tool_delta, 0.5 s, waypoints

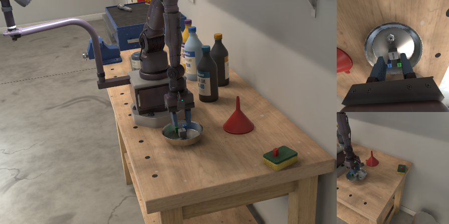R -20 718 1416, 3 100 -9, -97 0 -25, 37. Camera 793, -4 43 90, 100 9 0

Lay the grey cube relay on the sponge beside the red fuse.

R497501543499500499500
